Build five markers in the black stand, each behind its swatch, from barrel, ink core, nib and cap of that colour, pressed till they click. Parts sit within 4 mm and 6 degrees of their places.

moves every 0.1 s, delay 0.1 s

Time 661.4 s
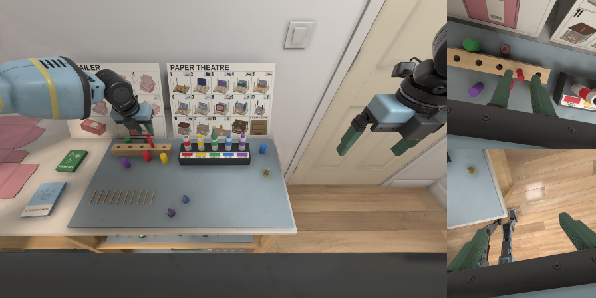C550 R579577314499600501600501500110e637541266 L430617370500597526600500500028e394535295 E500550

L502510499
L501513500
L500511500
hold
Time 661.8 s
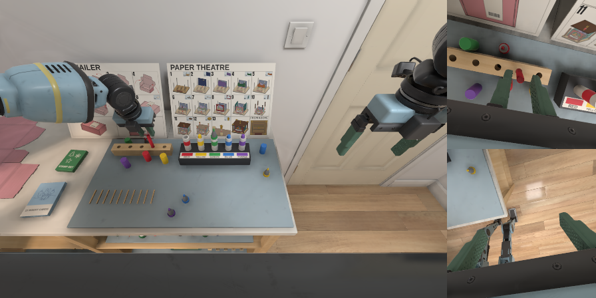C550 R579577314499600501600501500110e637541266 L431621370500597526600500500028e394537295 E500550

L500500500
L500500500500500500481
hold
hold
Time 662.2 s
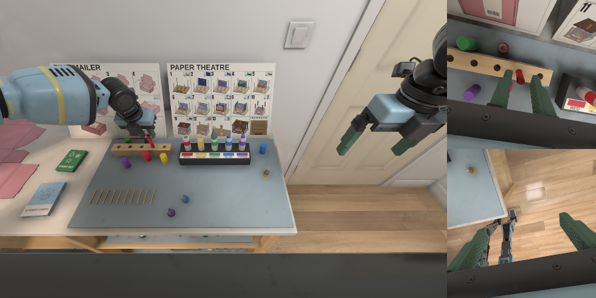C550 R579577314499600501600501500110e637541266 L431622370500597526600500500023e395538296 E500550

hold
L500498500
L500485500
L500470500e497482496
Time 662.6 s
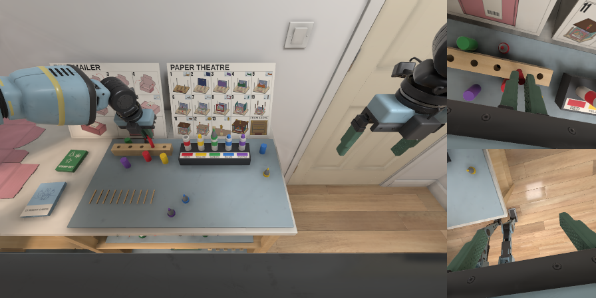C550 R579577314499600501600501500110e637541265 L431622370500597526600500500011e395538295 E500550

L500458500e496476494
L501454500e497476494
L506453500
L512453500
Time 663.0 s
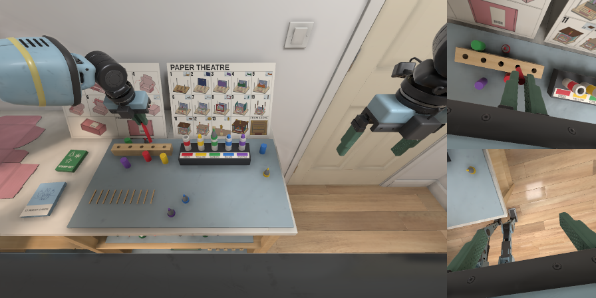C550 R579577314499600501600501500110e637540265 L431603370500597526600500500011e393529293 E500550

L523458498
L532463497
L538467496e521481506
L539469497e524480506
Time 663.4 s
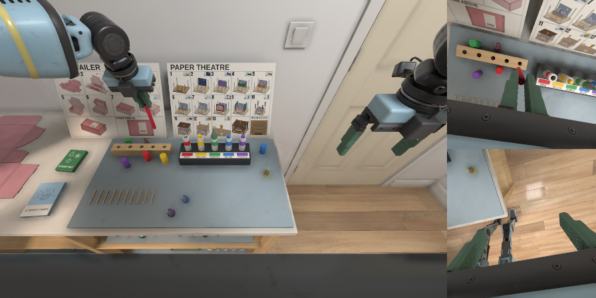C550 R579577314499600501600501500110e637540265 L442586369500597526600500500011e396521293 E500550

L541470497
L541475496
L538489497
L532508497
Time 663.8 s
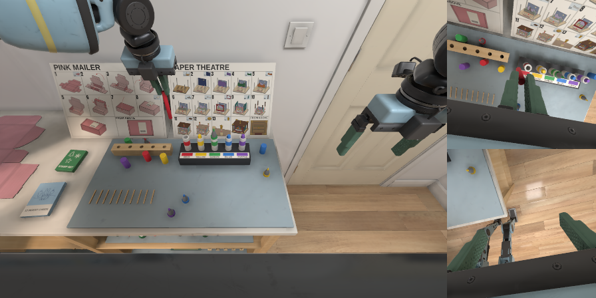C550 R579577314499600501600501500110e637541266 L460574367500597526600500500011e407513296 E500550

L518529498e512509508
L506541500e505514507
L500542500e501516506
L499534499
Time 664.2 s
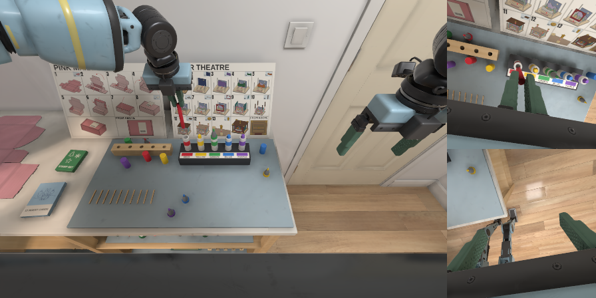C550 R579577314499600501600501500110e637540265 L466587367500597525600500500011e413517299 E500550

L500518499
L500506500
hold
L500500500
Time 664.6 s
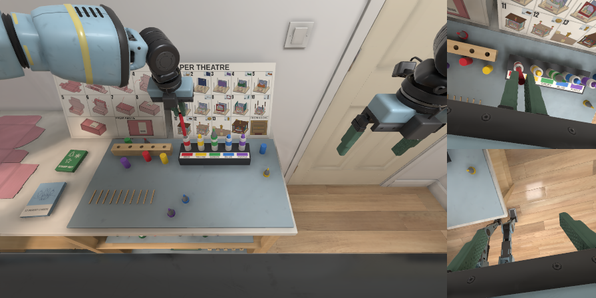C550 R579577314499600501600501500110e637540265 L466594367500597526600500500011e413521301 E500550

hold
L500502499
L501504499
L500507500
L500510500
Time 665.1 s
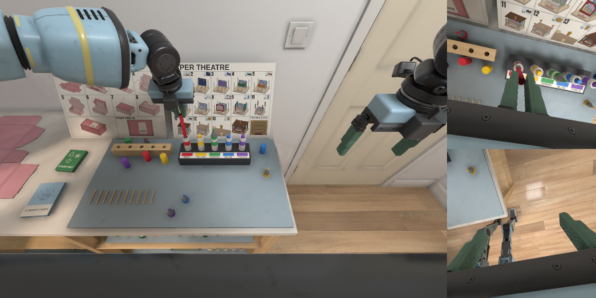C550 R579577314499600501600501500110e637540265 L466595367500597526600500500011e413521301 E500550

L500518500
L500527500
L500535500e504516505
L500537500e506516505
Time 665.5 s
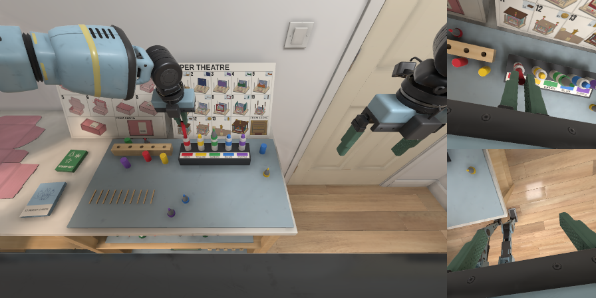C550 R579577314499600501600501500110e637540265 L466604367500597526600500500011e413525302 E500550

L500533500
L500524500
L500516499
L500508500
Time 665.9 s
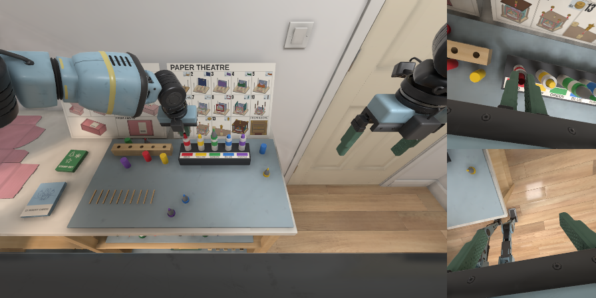C550 R579577314499600501600501500110e637540265 L466617367500597526600500500011e415532304 E500550

L500503500
hold
hold
L500500500500500500517
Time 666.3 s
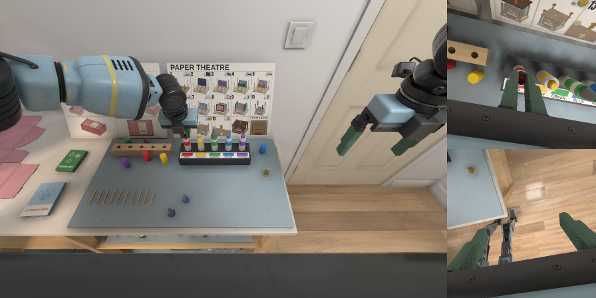C550 R579577314499600501600501500110e637541266 L466619367500597526600500500011e415533304 E500550

hold
hold
hold
L500496496
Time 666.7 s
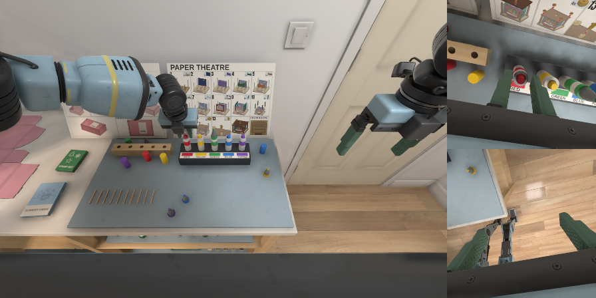C550 R579577314499600501600501500110e637541266 L466619367500597526600500500028e415533304 E500550

L498489488
L496488476500500500503
L494496462
L493504453e474495489
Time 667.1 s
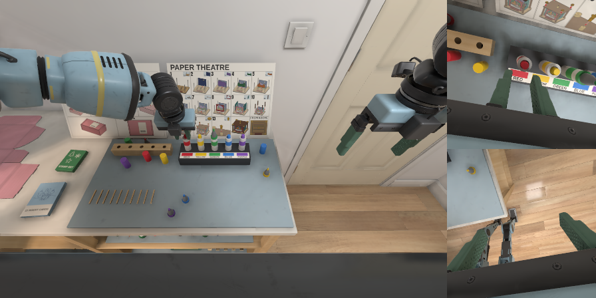C550 R579577314499600501600501500110e637541265 L465615359500597526600500500031e412530302 E500550

L493506451e474499489
L493508451e479499490
L493509451e482498491
L494510451e481507491
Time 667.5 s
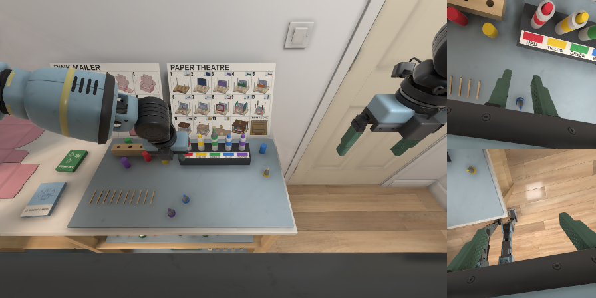C550 R579577314499600501600501500110e637541265 L462618338500596526600500500031e401528298 E500550

L494512451e480517492
L493514453
L493518455
L495518462
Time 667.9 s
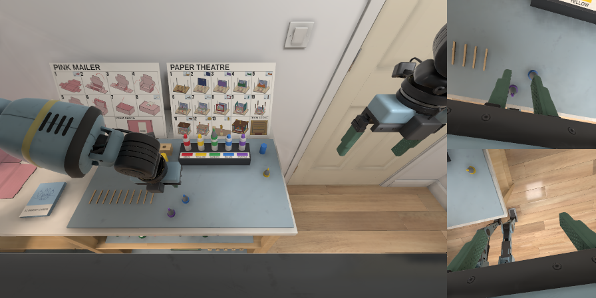C550 R579577314499600501600501500110e637541265 L460623317500596526600500500031e393533294 E500550

L496520472e493524497
L498516483e494523497
L499508493
hold
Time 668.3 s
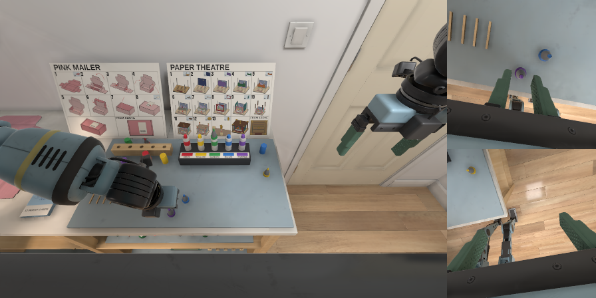C550 R579577314499600501600501500110e637541265 L458631307500596526600500500031e390542293 E500550

hold
hold
L502510501
L503521502
L502525501
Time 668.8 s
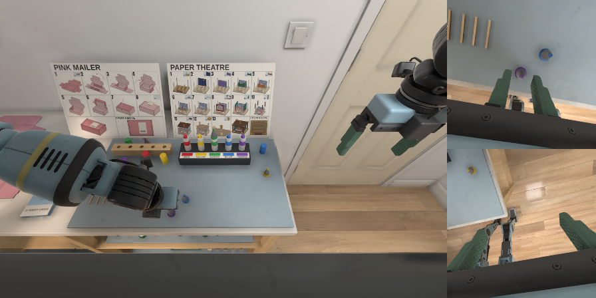C550 R579577314499600501600501500110e637541266 L459632307500597526600500500031e390543293 E500550

L501523500
L500517500
L500510500
L500504500
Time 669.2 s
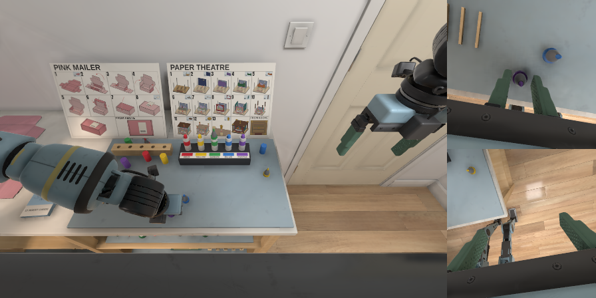C550 R579577314499600501600501500110e637541265 L459642308500597526600500500031e392550294 E500550

hold
hold
L500500500500500500469
hold
hold
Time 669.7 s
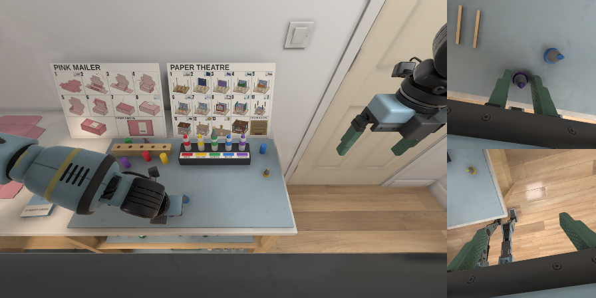C550 R579577314499600501600501500110e637541266 L459643308500597526600500500030e392551294 E500550

hold
hold
hold
L501492501e502491502
L504478504500501500500
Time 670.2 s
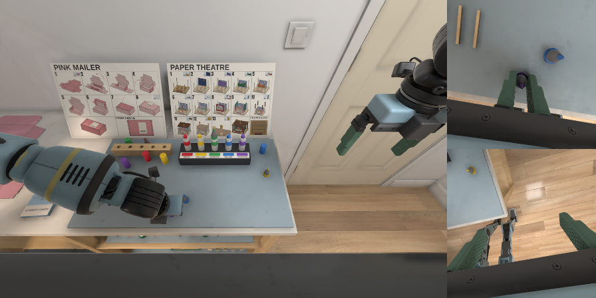C550 R579577314499600501600501500110e637541265 L459643308500597526600500500017e392551294 E500550

L512468512500503500500
L522466522499504500500
L529469529499504500500
L534473534500504500500e530480515
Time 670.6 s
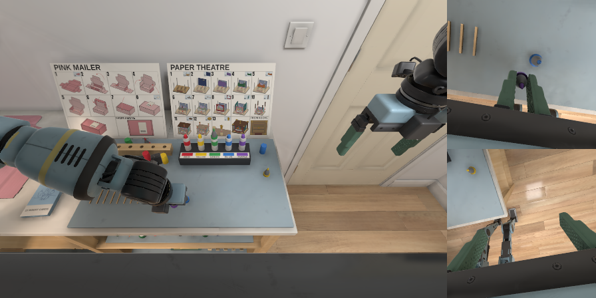C550 R579577314499600501600501500110e637541266 L464631313501597526600500496017e395543296 E500550

L535476535501504500500
L536478536501505500500
L536481536500505500500
L536483537500504500500
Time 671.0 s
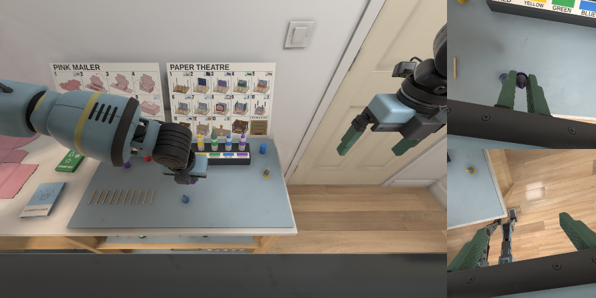C550 R579577314499600501600501500110e637540265 L479620327503597526599500490017e408536302 E500550

L537484537501504500500
L537485537501504499500e537498508
L538487538501505499500
L537488538501505500500
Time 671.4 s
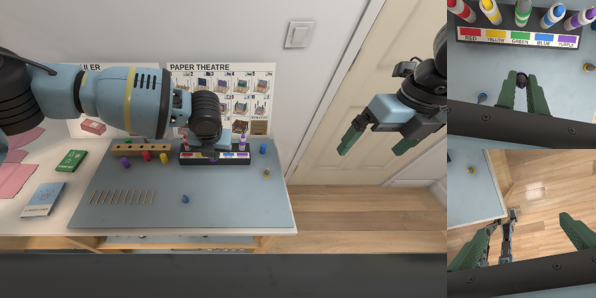C550 R579577314499600501600501500110e637540265 L495613343504597525599500484017e423535306 E500550

L537491538500504500500
L537494537500504500500
L533499533501504500500
L526505527501503500500
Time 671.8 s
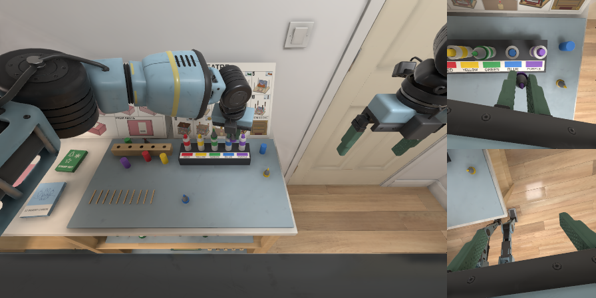C550 R579577314499600501600501500110e637540265 L513609361506597524597500476017e447541307 E500550

L517508519501502500500
L508506509
hold
hold
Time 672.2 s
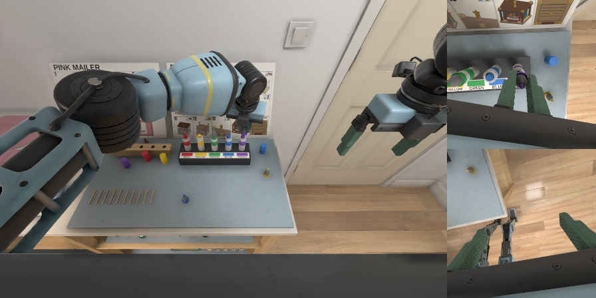C550 R579577314499600501600501500110e637540265 L519611367507597524597500474017e456545306 E500550

hold
hold
L499502501
L498504501
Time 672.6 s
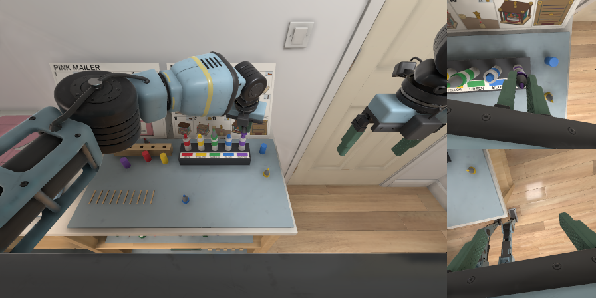C550 R579577314499600501600501500110e637540265 L519611367507597525597500474017e456545306 E500550

L499507500
L499510500
L500513500
L500514501e504505499
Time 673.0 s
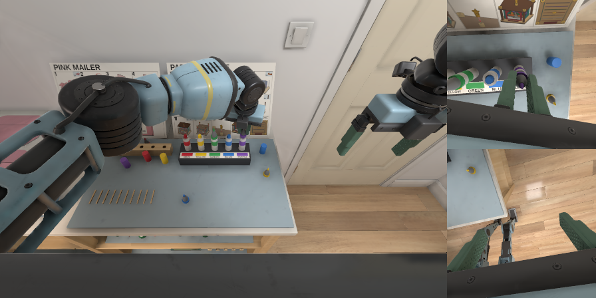C550 R579577314499600501600501500110e637540265 L518615367507597525597500474017e456546306 E500550

L501514502
L500515501
L500516500
L499513500
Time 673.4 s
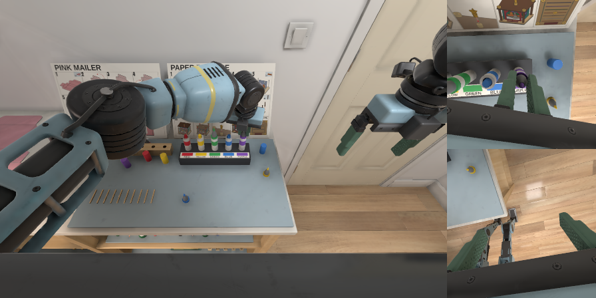C550 R579577315499600501600501500110e637541266 L519617369507596526597500474017e457548306 E500550

L499503499
L499494498
L499492499
hold
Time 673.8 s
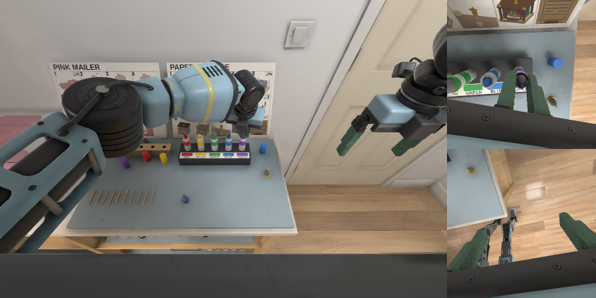C550 R579577314499600501600501500110e637540265 L518616367507597525597500474017e456547305 E500550

hold
hold
L500503500
L500505500500500500514
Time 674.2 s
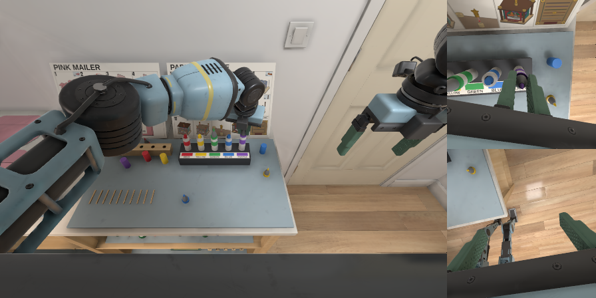C550 R579577314499600501600501500110e637540265 L518615367507597525597500474017e456546306 E500550

L500504499
hold
hold
L500498501
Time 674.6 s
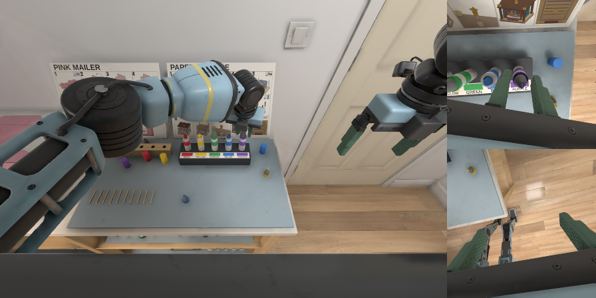C550 R579577314499600501600501500110e637540265 L518616367507597525597500474031e456547306 E500550

L500485501
L499469499
L494458495500498500500e487471502
L488457489500496500500e480467502
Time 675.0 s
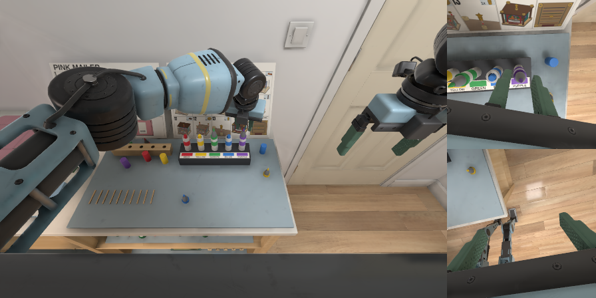C550 R579577314499600501600501500110e637540265 L518607367507597525597500474031e455544306 E500550

L478470479500496500500
L469488469499496500500
L463504465499495500500
L462513464499495500500
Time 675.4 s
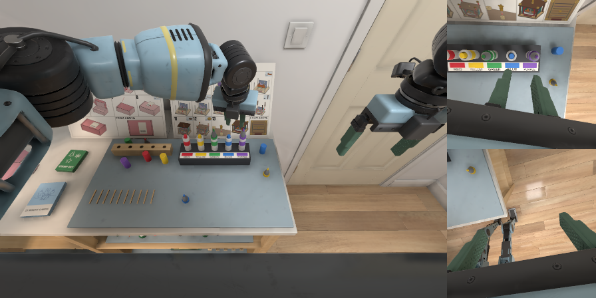C550 R579577314499600501600501500110e637541266 L507597357505596526598500480031e440532307 E500550

L464521464499495500500e459496496
L465525465499496500500
L466528466499496500500
L466528467499495500500
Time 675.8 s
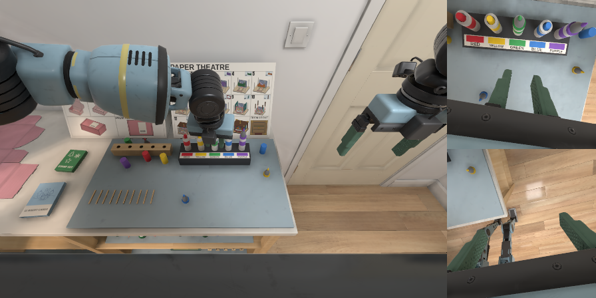C550 R579577314499600501600501500110e637540265 L492606342504597526599499487031e422530305 E500550

L467531468499495501500
L468532469500495501500e475511493
L470532470500495500500e477512492
L471532471499496500500e478515492
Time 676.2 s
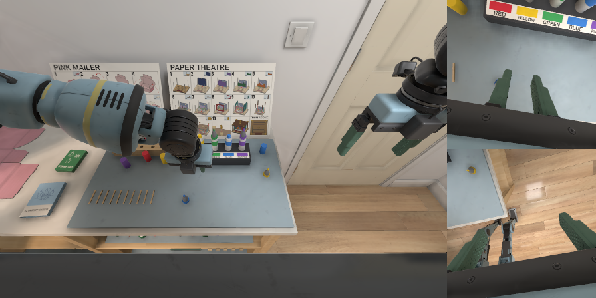C550 R579577314499600501600501500110e637541265 L478619328501596526600500495031e409534302 E500550

L476530476499496500500e482517494
L482526481500497500500e487516495
L490514490
hold
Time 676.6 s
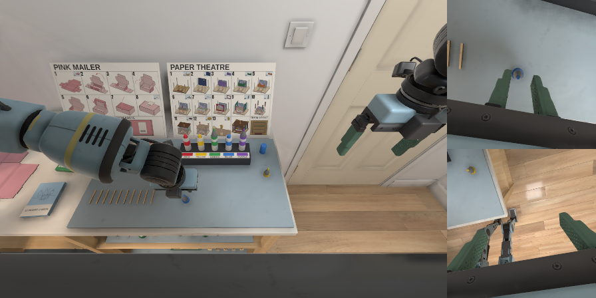C550 R579577314499600501600501500110e637541265 L469631319500597526600500499031e401541299 E500550

hold
hold
L501509501
L502519501
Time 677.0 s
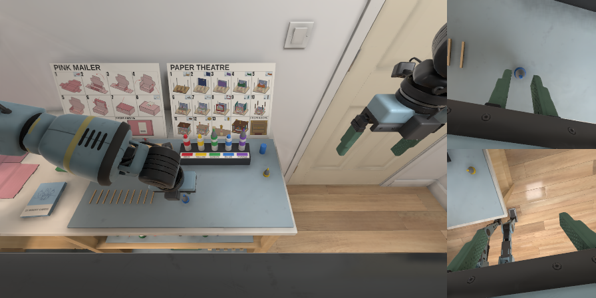C550 R579577315499600501600501500110e637541266 L469632319500597526600500499031e401542299 E500550

L501524500
L500522500
L500517500
L500510499e504504502
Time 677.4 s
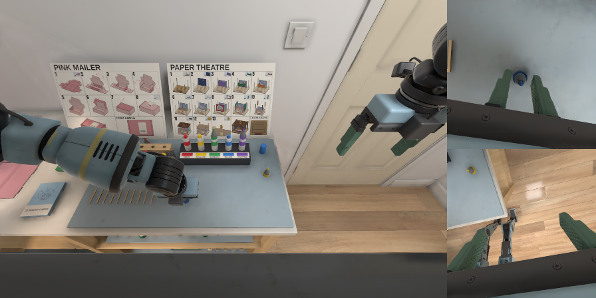C550 R579577314499600501600501500110e637541265 L469641319500597526600500499031e402548300 E500550

L500504500
hold
hold
L500500500500500500469
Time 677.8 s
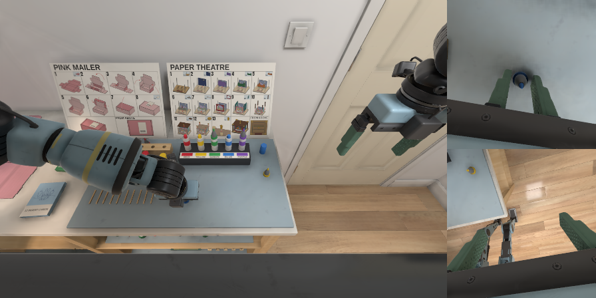C550 R579577314499600501600501500110e637540265 L469643319500597526600500499031e403549300 E500550

hold
hold
hold
L502494503
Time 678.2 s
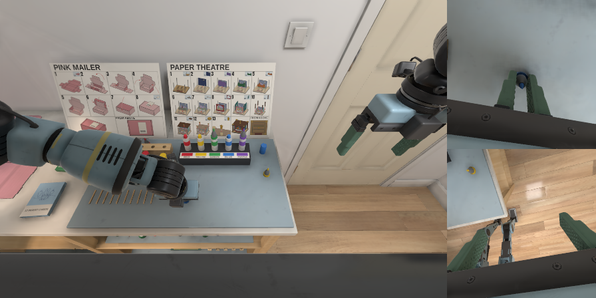C550 R579577314499600501600501500110e637540265 L469643319500597526600500499017e403549300 E500550

L507482509
L514473518
L521471528
L526471534
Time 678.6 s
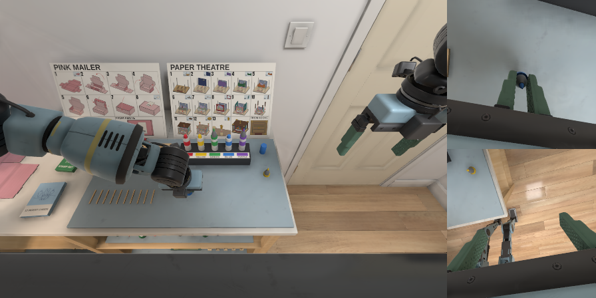C550 R579577314499600501600501500110e637540265 L473634324500597526600500499017e405545301 E500550

L527473536e527485509
L528473537e529486508
L529474538e529491507
L529475538e531495507
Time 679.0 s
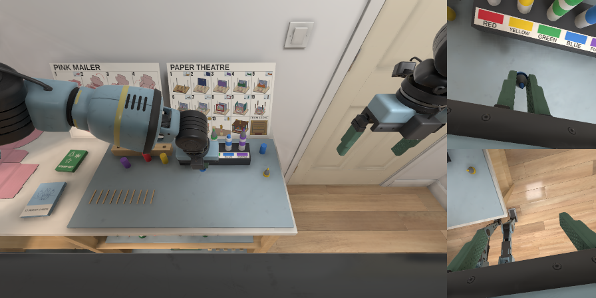C550 R579577314499600501600501500110e637541266 L485623340500597526600500499017e416539305 E500550

L528478538e533497506
L529478539501500500500
L530479540
L527488535
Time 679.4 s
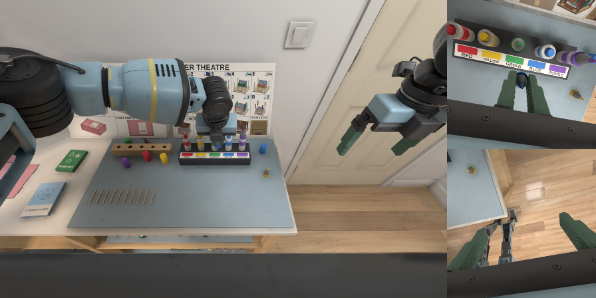C550 R579577314499600501600501500110e637540266 L497613357500597525600500499017e430538307 E500550

L521498529
L514503519
hold
L500500502
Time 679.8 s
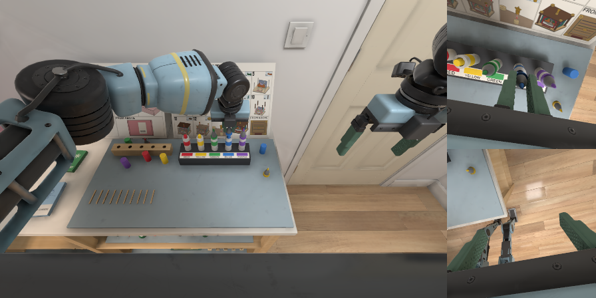C550 R579577314499600501600501500110e637541265 L505611367500597525600500499017e445542308 E500550

L499500501
hold
hold
L500503500
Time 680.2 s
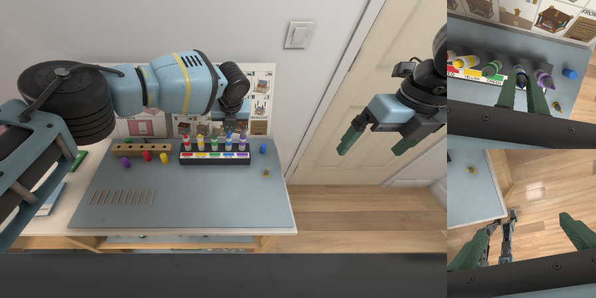C550 R579577314499600501600501500110e637540265 L505611367500597526600500500017e445542308 E500550

L499505500
L499508500
L500510500
L500513500
